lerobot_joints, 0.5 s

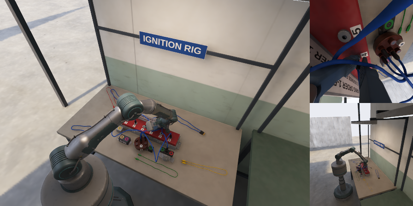R joints 53 57 81 28 65 -105, 454 -389 111, 15 50 -85, -60 73 33, 10. Torso joints 266. Base. Camera -305 -443 1179, 70 4 -71, 7 -100 2
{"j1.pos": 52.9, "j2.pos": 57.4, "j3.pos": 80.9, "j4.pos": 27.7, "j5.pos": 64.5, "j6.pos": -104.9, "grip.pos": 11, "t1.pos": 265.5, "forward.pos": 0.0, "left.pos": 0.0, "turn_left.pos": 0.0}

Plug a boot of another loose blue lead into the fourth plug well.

{"j1.pos": 52.7, "j2.pos": 60.8, "j3.pos": 77.4, "j4.pos": 27.2, "j5.pos": 67.5, "j6.pos": -103.1, "grip.pos": 0, "t1.pos": 264.8, "forward.pos": 0.0, "left.pos": 0.0, "turn_left.pos": 0.0}
